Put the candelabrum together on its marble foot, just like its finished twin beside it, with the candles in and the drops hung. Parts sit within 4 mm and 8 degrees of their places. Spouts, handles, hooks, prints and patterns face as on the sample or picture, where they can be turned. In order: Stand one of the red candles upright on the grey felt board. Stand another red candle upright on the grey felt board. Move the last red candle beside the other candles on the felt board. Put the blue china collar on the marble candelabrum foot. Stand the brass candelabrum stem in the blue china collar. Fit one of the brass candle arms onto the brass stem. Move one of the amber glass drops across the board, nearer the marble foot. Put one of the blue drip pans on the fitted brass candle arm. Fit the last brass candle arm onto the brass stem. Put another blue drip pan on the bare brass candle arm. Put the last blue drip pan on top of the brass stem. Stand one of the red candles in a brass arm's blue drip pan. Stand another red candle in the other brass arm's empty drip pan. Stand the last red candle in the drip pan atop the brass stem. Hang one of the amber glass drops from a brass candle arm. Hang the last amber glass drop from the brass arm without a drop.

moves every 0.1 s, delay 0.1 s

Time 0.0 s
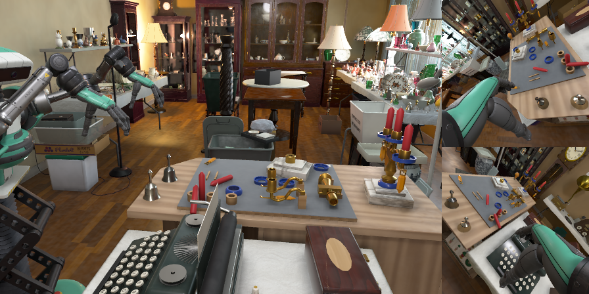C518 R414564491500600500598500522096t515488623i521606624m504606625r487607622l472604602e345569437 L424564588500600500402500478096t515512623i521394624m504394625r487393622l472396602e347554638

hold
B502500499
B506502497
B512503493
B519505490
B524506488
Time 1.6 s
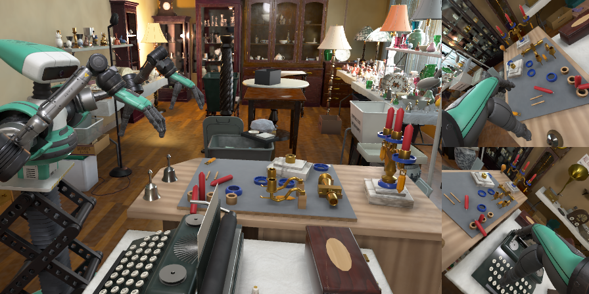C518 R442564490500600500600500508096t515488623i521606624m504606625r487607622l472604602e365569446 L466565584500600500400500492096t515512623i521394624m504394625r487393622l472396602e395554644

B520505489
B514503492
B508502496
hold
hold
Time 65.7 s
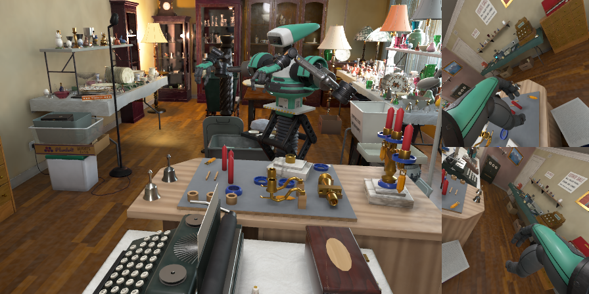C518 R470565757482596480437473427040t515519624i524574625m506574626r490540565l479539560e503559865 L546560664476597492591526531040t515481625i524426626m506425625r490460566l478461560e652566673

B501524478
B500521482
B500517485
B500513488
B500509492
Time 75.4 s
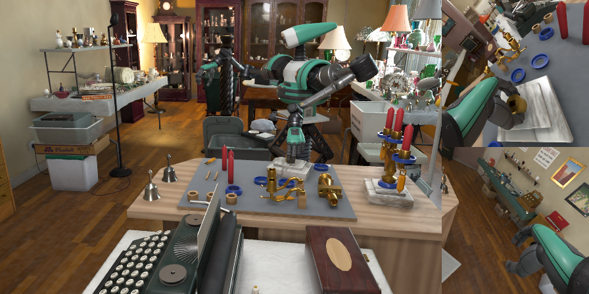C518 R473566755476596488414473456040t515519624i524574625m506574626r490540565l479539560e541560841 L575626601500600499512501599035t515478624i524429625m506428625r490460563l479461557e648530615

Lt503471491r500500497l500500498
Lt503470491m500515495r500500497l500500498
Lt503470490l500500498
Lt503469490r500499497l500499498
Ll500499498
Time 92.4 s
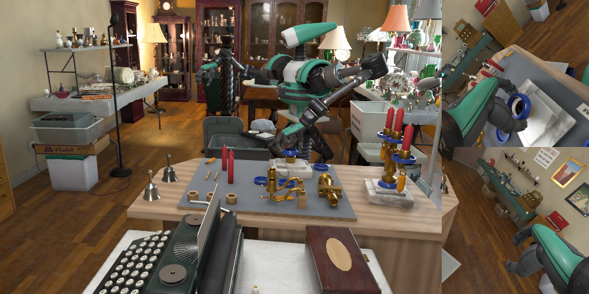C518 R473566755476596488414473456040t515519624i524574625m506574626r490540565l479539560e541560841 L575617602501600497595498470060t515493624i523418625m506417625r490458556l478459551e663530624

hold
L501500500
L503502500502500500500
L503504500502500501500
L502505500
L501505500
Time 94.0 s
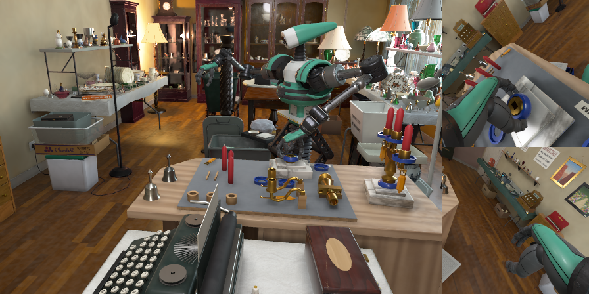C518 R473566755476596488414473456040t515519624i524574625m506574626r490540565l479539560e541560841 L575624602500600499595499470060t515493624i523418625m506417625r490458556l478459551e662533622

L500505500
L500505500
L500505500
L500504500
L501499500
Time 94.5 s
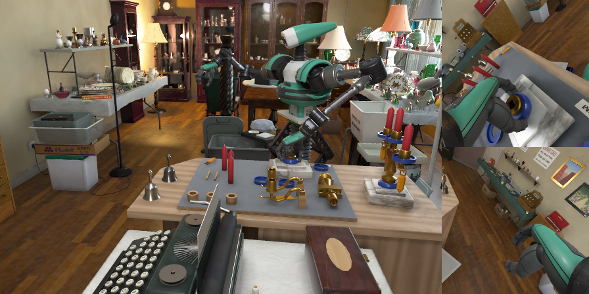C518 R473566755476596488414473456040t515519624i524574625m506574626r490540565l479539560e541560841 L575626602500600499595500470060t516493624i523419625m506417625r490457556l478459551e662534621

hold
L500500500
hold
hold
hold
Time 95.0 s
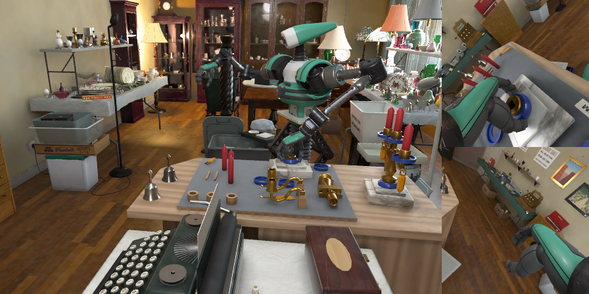C518 R473566755476596488414473456040t515519624i524574625m506574626r490540565l479539560e541560841 L575626602500600499595499470060t515493624i523418625m506417625r490457556l478459551e662534621

Lt500490500i500505500m500505500
Lt500498500i500501500m500501500
Lt500501500i500499500m500499500
Lt500501500i500498500m500498500
Lt500502500i500498500m500498500
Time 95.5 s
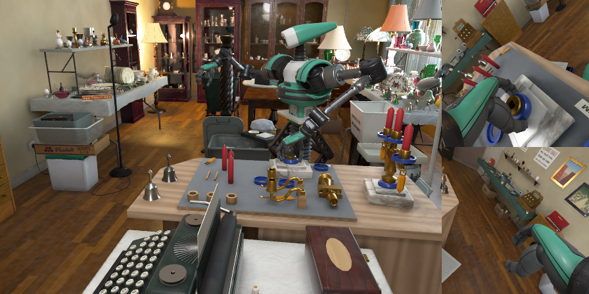C518 R473566755476596488414473456040t515519624i524574625m506574626r490540565l479539560e541560841 L576626602500600499595499470063t515495624i524417625m506416625r490457556l478459551e662534621

Lt500502500i500497500m500497500
Lt500505500i500492500m500492500r500501502l500501502
Lt500503500i500493500r500501503l500501503
Lt500501500r500502507l501502506
Lr500500505l501500504
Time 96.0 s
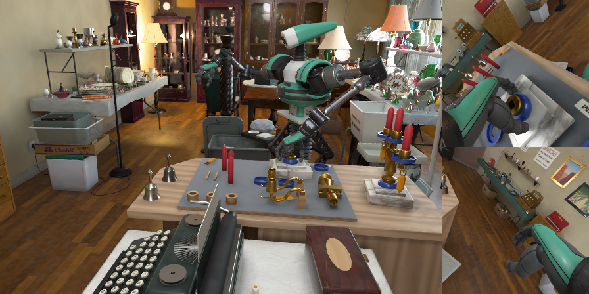C518 R473566755476596488414473456040t515519624i524574625m506574626r490540565l479539560e541560841 L576626602500600499595499470075t515499624i524409625m507408625r490458558l478460553e662534621

Lm499500500r500500503l501500502
Lm500501500r500500502l500500502
Lr500500502
Lr500500502l500500502
Lr500500502
Ll501500501
Lr500501501
L500500501r500501501
hold
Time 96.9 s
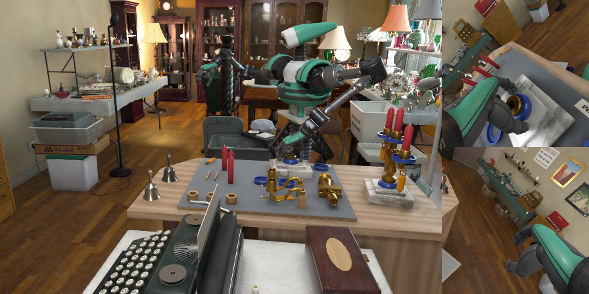C518 R473566755476596488414473456040t515519624i524574625m506574626r490540565l479539560e541560841 L576626602500600499595499470075t515498624i524408625m506408625r490460566l479460559e662534621

hold
hold
Le504506501
Le508514502
Le510518503
Le509519503
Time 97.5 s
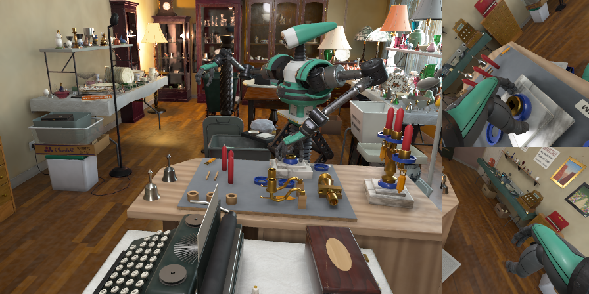C518 R473566755476596488414473456040t515519624i524574625m506574626r490540565l479539560e541560841 L576626602500600499595499470075t515498624i524408625m506409625r490460566l479460559e663536622

Le508519503
Le508520504
Le507520504
Le507524505
Le506524505
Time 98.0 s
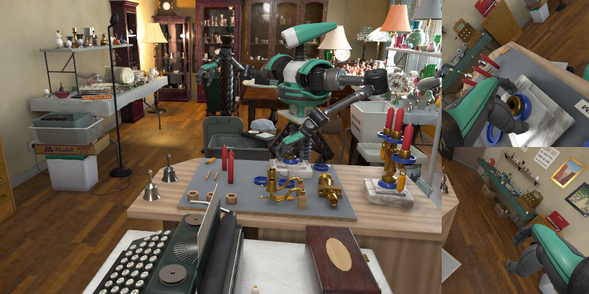C518 R473566755476596488414474456040t515519624i524574625m506574626r490540565l479539560e541560841 L576626602500600499595499470075t515498624i524408625m506409625r490460566l479460559e668547624

Le505525505
Re500500500 Le504524506
Le503527507
Le502529508
Le502528509
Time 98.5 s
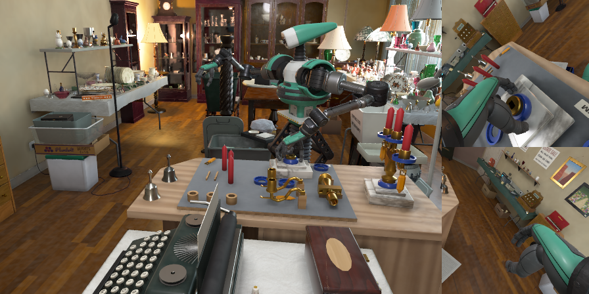C518 R473566755476596488414473456040t515519624i524574625m506574626r490540565l479539560e541560841 L576627602500600499595499470075t515498624i524408625m506408625r490460566l479460559e671561628

Le499529509
L500499500e497531510
Le495531510
Le495524508
L500500500
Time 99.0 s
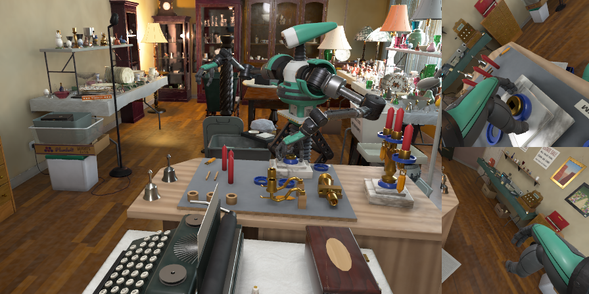C518 R473566755476596488414473456040t515519624i524574625m506574626r490540565l479539560e541560841 L576626602500600499595499470075t515498624i524408625m506409625r490460566l479460559e670577633

hold
hold
L500491500
L500482500
L500478499e498498497
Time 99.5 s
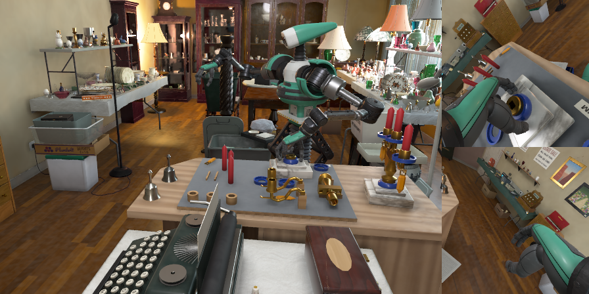C518 R473566755476596488414473456040t515519624i524574625m506574626r490540565l479539560e541560841 L576625602500600499595499470075t515498624i524408625m506409625r490460566l479460559e670580634

L499479495e497499496
L499487481500499500500e493497491
L500497465501497500500e488495486
L503502454501496500500e486496485
L507504450500496500500e486494485
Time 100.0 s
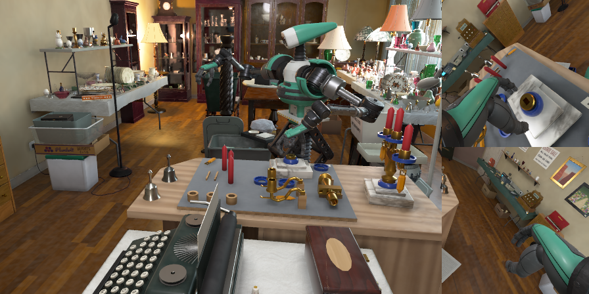C518 R473566755476596488414473456040t515519624i524574625m506574626r490540565l479539560e541560841 L576617594500600499596500472075t515498624i524408625m506409625r490460566l479460559e667578630

L514505451499496500500e488494487
L520503453499496500500e490495490
L525503455500496500500e490495491
L528502456500496499500e489494490
L529503457499496499500
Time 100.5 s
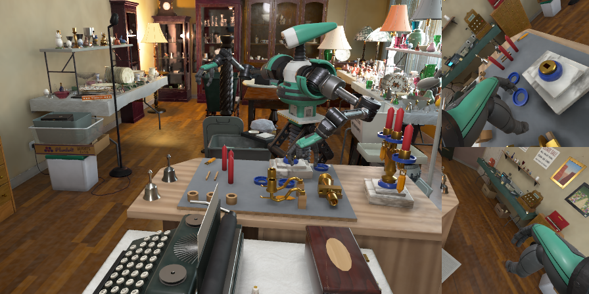C518 R473566755476596488414473456040t515519624i524574625m506574626r490540565l479539560e541560841 L584619568500600500598500479075t515498624i524408625m506409625r490460566l479460559e660575623

L529503459499496500500
L526501464499497500500
L522501470499497499500
L517501477
L512500484500498499500
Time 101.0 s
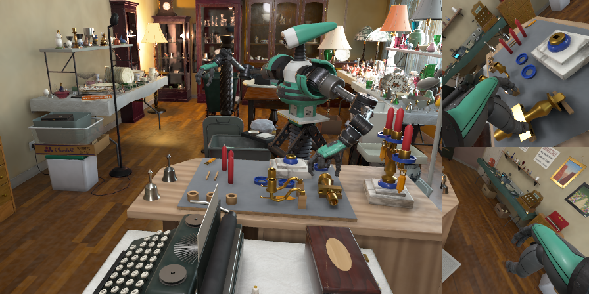C518 R473566755476596488414473456040t515519624i524574625m506574626r490540565l479539560e541560841 L598621547500600500599500486075t515498624i524408625m506409625r490460566l479460559e653570617

L506500491
hold
hold
hold
Li500499500m500501500
Lt500503500i498496500m499512498
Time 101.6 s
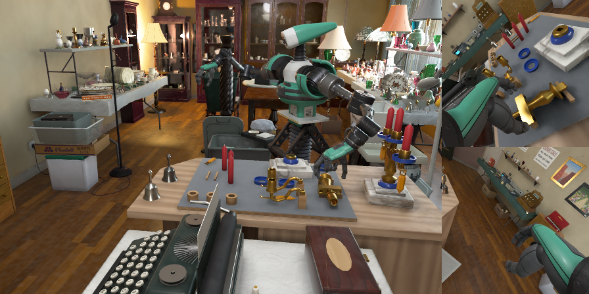C518 R473566755476596488414473456040t515519624i524574625m506574626r490540565l479539560e541560841 L602621543501600500599499487075t515498624i524408625m506409625r490460566l479460559e650567614

Lt500508500i495491500m498532483
Lt500512499i494489499m499543461
Lt500510498i494491498m501531456
hold
hold
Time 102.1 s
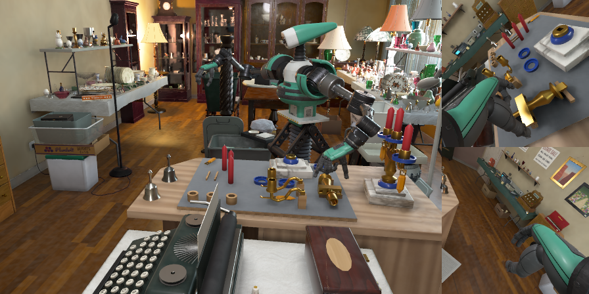C518 R473566755476596488414473456040t515519624i524574625m506574626r490540565l479539560e541560841 L602621543501600500599499487070t515510624i517396624m505454588r490460566l479460559e650568614

Lt500501500i499500500m500501496
hold
L500501500t500497501i500504501
L500506500t500499500i500501500
L500510500
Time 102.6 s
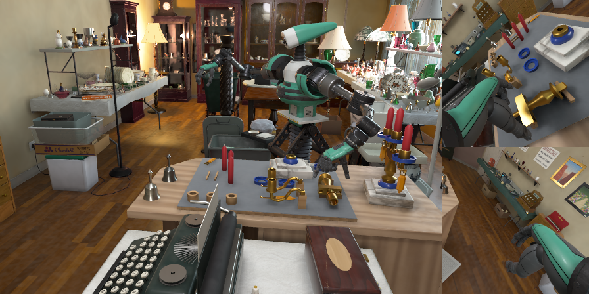C518 R473566755476596488414473456040t515519624i524574625m506574626r490540565l479539560e541560841 L602621543501600500599499487070t515512623i515396624m506457575r490460566l479460559e650568614

L500511500t500501500
L500509500
L500505500
hold
hold
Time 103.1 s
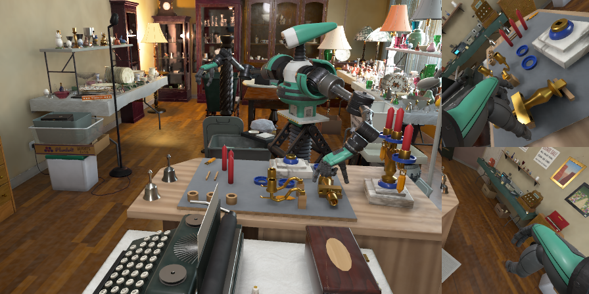C518 R473566755476596488414473456040t515519624i524574625m506574626r490540565l479539560e541560841 L602626543501600501599499487070t515511623i515395624m506457575r490460566l479460559e649568614

hold
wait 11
L500508500500500501500
L499516501500501502500
L499518500
L500516500
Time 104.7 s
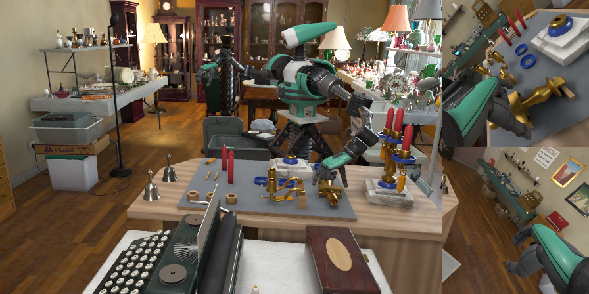C518 R473566755476596488414473456040t515519624i524574625m506574626r490540565l479539560e541560841 L601630543499600501599501486070t515511623i515395624m506457575r490460566l479460559e648569614

L500509500
L500503500
hold
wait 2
Lt500495501i500511502
hold
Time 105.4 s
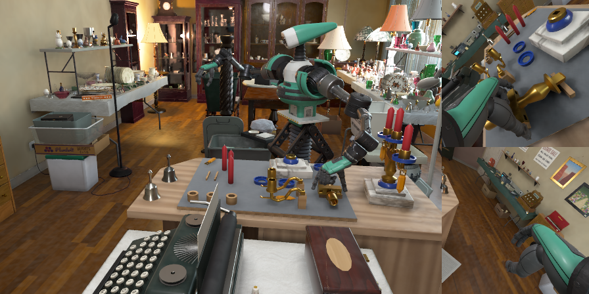C518 R473566755476596488414473456040t515519624i524574625m506574626r490540565l479539560e541560841 L601634543499600500599501486070t515511623i515395624m506457575r490460566l479460559e647570614

Lt500495501
Lt500495500i500505500
Lt500495500i500499500
Lt500496500i500499500
Lt499500500i500501500
Lt500489501i500514501m500500498r500500499
Lt500476501i501526500m500500497r500500497l500500497
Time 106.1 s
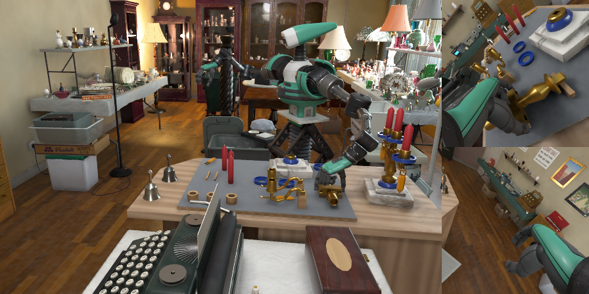C518 R473566755476596488414473456040t515519624i524574625m506574626r490540565l479539560e541560841 L601634543499600500599501486055t515502625i515406625m506457575r490460566l479460559e647570614

Lt501466499i502534497m500500497
Lm501500497r500500497
Lm501500497r500500497l501499498
Lm500500497r500500497l501499498
Lt502466498m500500497r500500497l500499498
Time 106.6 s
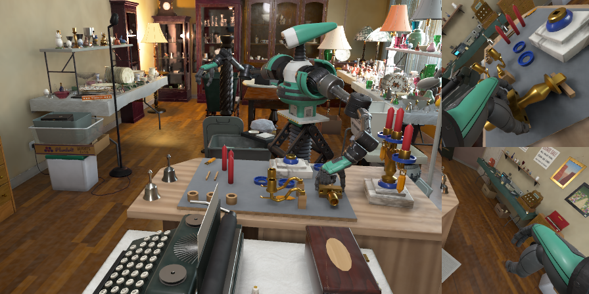C518 R473566755476596488414473456040t515519624i524574625m506574626r490540565l479539560e541560841 L601634543499600500599501486052t515500625i515409626m507457570r490460561l479460555e647570614

hold
L500497500m500500497r500499497l500500498
L500493500
L499488500t501467498m500500497l500499498
L499485501m500499498r500499499
L500485501
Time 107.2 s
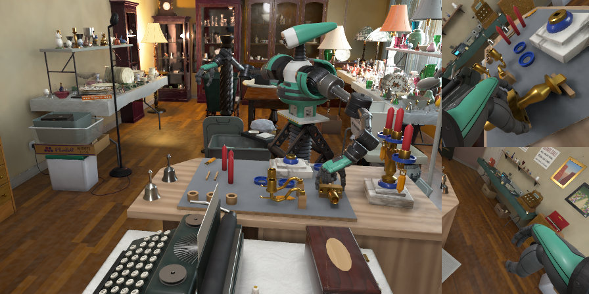C518 R473566755476596488414474456040t515519624i524574625m506574626r490540565l479539560e541560841 L601632543499600501599501487052t515500625i515409626m506456565r490459557l478459552e647570614

L500483501
L499486501m500499499r499499499l500500499
hold
L500497500
hold
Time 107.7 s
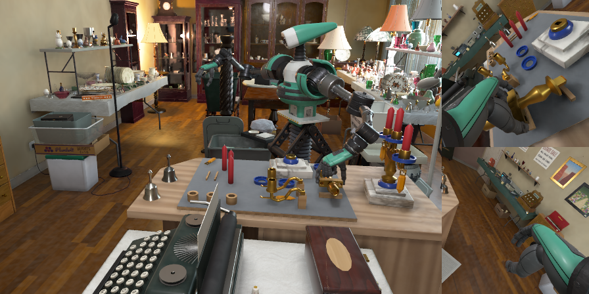C518 R473566755476596488414473456040t515519624i524574625m506574626r490540565l479539560e541560841 L601627543499600500599501486053t515500625i515409626m506455563r490458556l478458551e649569614

hold
hold
hold
L500497502
hold
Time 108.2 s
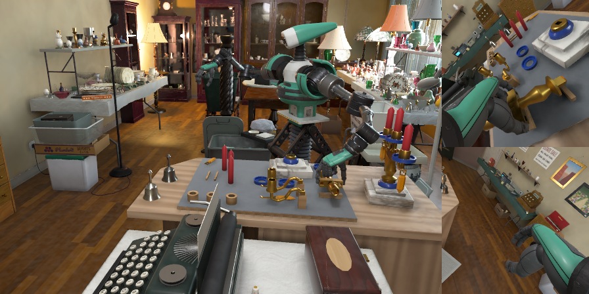C518 R473566755476596488414473456040t515519624i524574625m506574626r490540565l479539560e541560841 L601627543499600500599501486053t515500625i515409626m506455563r490458556l478458551e649568614

L500497501
hold
hold
L497488502499500501500
L492479505498500501500
L480476513494501502500
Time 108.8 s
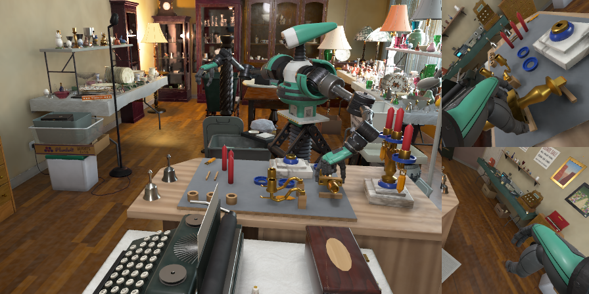C518 R473566755476596488414474456040t515519624i524574625m506574626r490540565l479539560e541560841 L600624543498600499599502487053t515500625i515409626m506455563r490458556l478458551e650569615

L469475520490502503500e519514515
L463473524487503504500
L460472525486503505500
L458472526486503505500
L458472526487503505500
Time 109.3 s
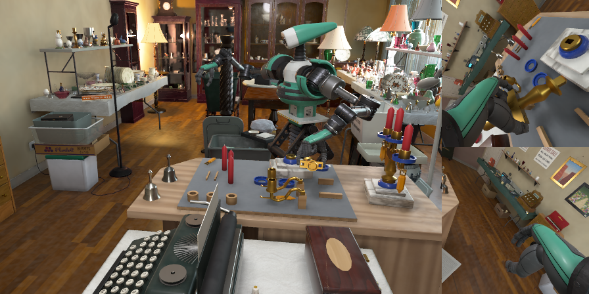C518 R473566755476596488414474456040t515519624i524574625m506574626r490540565l479539560e541560841 L582611553492597478598504482053t515500625i515409626m506455563r490458556l478458551e659574621

L459473526487503505500
L459473526486503505500e499501500
L459473526486503505500e496499497
L459473525486503505500e494495494
L459474525486503504500e493492492
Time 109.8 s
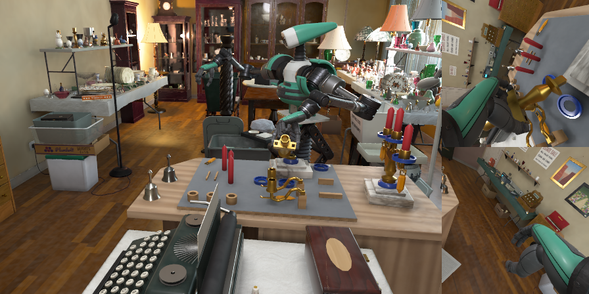C518 R473566755476596488414473456040t515519624i524574625m506574626r490540565l479539560e541560841 L559597566483587454597507476053t515500625i515409626m506455563r490458556l478458551e660574622

L459474526486503505500e489490490
L459475527486503505500e488489489
L460477528486503505500e484486487
L460479530486503505500e480484486
L461483533486503504500e480480486
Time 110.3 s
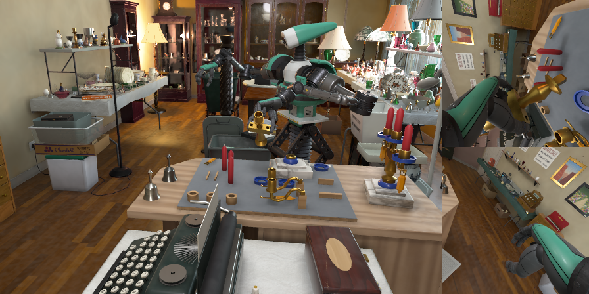C518 R473566755476596488414474456040t515519624i524574625m506574626r490540565l479539560e541560841 L536584579473570433595507469053t516500625i515409626m506455563r490458556l478458551e653567616

L462485535485503505500e476472486
L463490538486504505500e471471487
L464494540486504504500
L465496541486503504500
L465497542486503505500t498467498r500499500
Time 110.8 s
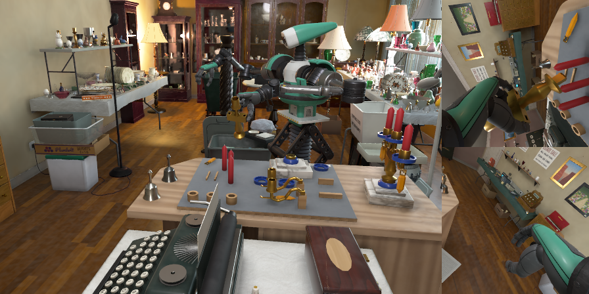C518 R473566755476596488414473456040t515519624i524574625m506574626r490540565l479539560e541560841 L515578598465547419593505462053t517500625i515409626m506455563r490458556l478458551e638553609

L465497541486503505500e448480496
L466497540486503505500e446485501
L467497539486503505500e445486506
L470496535487502504500
L475498530489502503500
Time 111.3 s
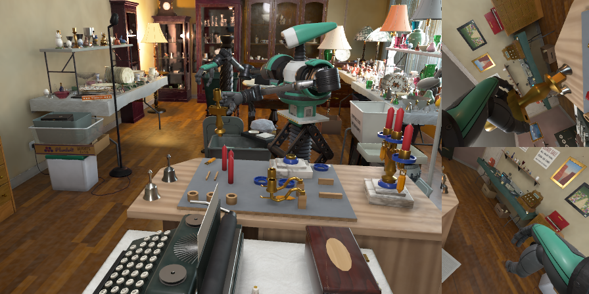C518 R472566755476596488414474456040t515519624i524574625m506574626r490540565l479539560e541560841 L495577619458521412590502457053t517500625i516409626m506455563r490457556l478458551e610542608

L481497523492502503500
L488497515495501502500
L495497507497501501500t497467498i502533497
L499498503
hold
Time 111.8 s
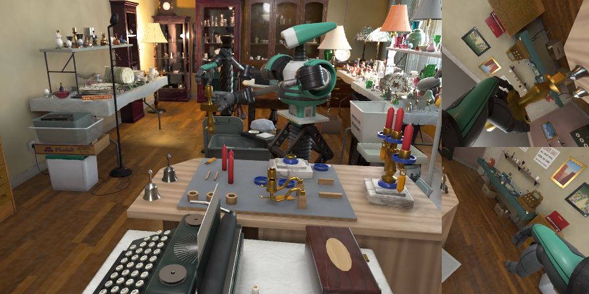C518 R472566755476596488414474456040t515519624i524574625m506574626r490540565l479539560e541560841 L487576628455510411589500455053t517500625i516409626m506455563r490457556l478458551e594540612

hold
L501498500
hold
L502498500
hold
L502498500
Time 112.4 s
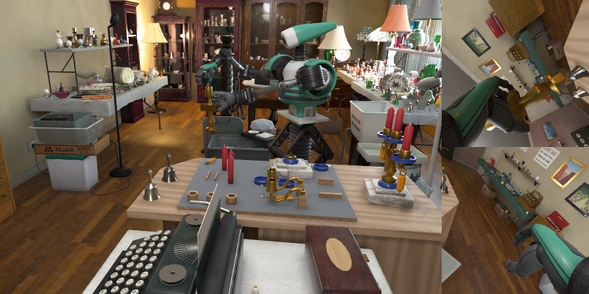C518 R472566755476596488414474456040t515519624i524574625m506574626r490540565l479539560e541560841 L487576628455510411589500455053t516500625i517409626m506455563r490457556l478458551e594541612

L501498500
hold
hold
B498500504
B490501515
B480502531
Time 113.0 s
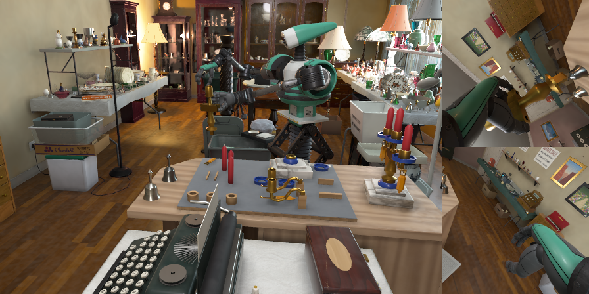C518 R472566754476596488414474456040t515519624i524574625m506574626r490540565l479539560e541560841 L488576627455510411589500455053t516500625i517409626m506455563r490457556l478458551e595541612

B471502545
B463502557
B458502565
B456501568
B457500568
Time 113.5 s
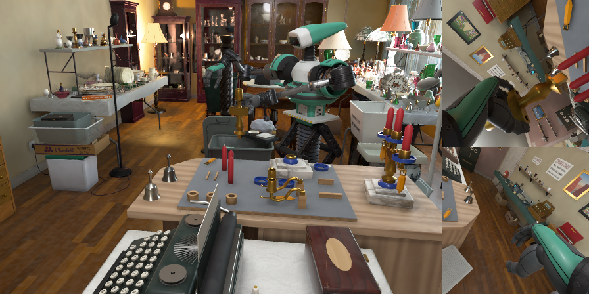C518 R487566733479596484423474441040t515519624i524574625m506574626r490540565l479539560e539560831 L525576611472510404596500472053t516500625i517409626m506455563r490457556l478458551e633541616

B460501562
B466502553
B474501540
B484501525
hold
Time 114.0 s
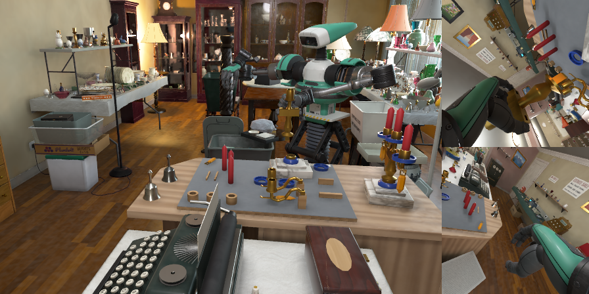C518 R511565714482596480438473426040t515519624i524574625m506574626r490540565l479539560e540559822 L574575603493510401600501493053t516500625i517409626m506455563r490457556l478458551e679541630

hold
hold
hold
hold
hold
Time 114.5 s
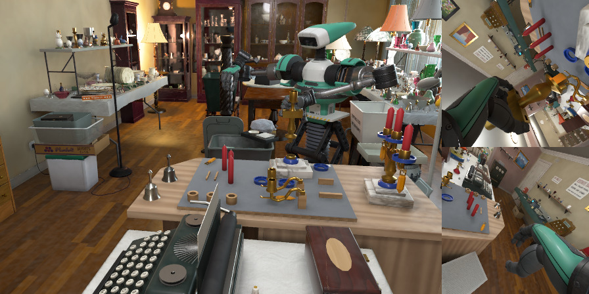C518 R509566711484597480439474425040t515519624i524574625m506574626r490540565l479539560e540559821 L574576601495510401600500495053t516500625i517409626m506455563r490457556l478458551e682541631

hold
hold
hold
hold
L503507503
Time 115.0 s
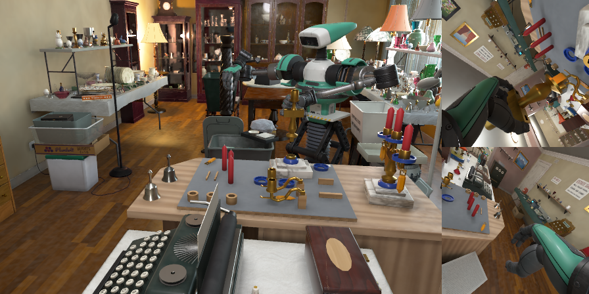C518 R510566712483596480439474425040t515519624i524574625m506574626r490540565l479539560e540559821 L575576602495510401600500495053t516500625i517409626m506455563r490457556l478458551e682541631

R503500503 L503516504
L502521503
L501520502499500500500
L501517502
L502512502
